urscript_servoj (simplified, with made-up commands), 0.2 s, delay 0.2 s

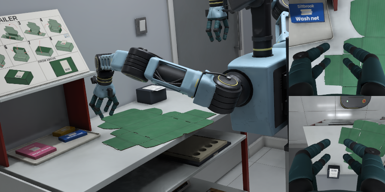R joints 165 47 -132 91 136 -110 -55, 384 -279 1191, 0 0 -100, 0 100 0, 25, tips 19 -20 131, 19 21 131, -19 21 131, -19 -22 131. L joints 115 22 -125 59 -61 67 -73, 658 188 960, 27 -6 -96, -19 -98 0, 26, tips 19 20 131, 19 -22 131, -19 -22 131, -19 21 131. Torso joints 610. Base. Camera -520 1226 1412, 65 -72 -25, -75 -65 -11
right: servoj([2.8859, 0.8139, -2.2952, 1.5964, 2.3692, -1.9182, -0.9681])
right: rq_move(197)
right: set_thumb([0.019, -0.020, 0.131])
right: set_index([0.019, 0.021, 0.131])
right: set_middle([-0.019, 0.021, 0.131])
right: set_ring([-0.019, -0.022, 0.131])
left: servoj([2.0143, 0.3862, -2.1825, 1.0218, -1.0730, 1.1754, -1.2742])
left: rq_move(196)
left: set_thumb([0.019, 0.020, 0.131])
left: set_index([0.019, -0.022, 0.131])
left: set_middle([-0.019, -0.022, 0.131])
left: set_ring([-0.019, 0.021, 0.131])
set_torso([0.610])
set_base([0.000, 0.000, 0.0000])

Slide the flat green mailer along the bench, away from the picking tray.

right: servoj([2.8852, 0.8130, -2.2952, 1.5955, 2.3698, -1.9189, -0.9684])
right: rq_move(203)
right: set_thumb([0.019, -0.019, 0.131])
right: set_index([0.019, 0.019, 0.131])
right: set_middle([-0.019, 0.019, 0.131])
right: set_ring([-0.019, -0.020, 0.131])
left: servoj([1.9871, 0.3853, -2.1835, 0.9998, -1.0872, 1.1358, -1.2938])
left: rq_move(222)
left: set_thumb([0.019, 0.017, 0.130])
left: set_index([0.019, -0.015, 0.129])
left: set_middle([-0.019, -0.015, 0.129])
left: set_ring([-0.019, 0.016, 0.129])
set_base([0.000, 0.000, 0.0002])
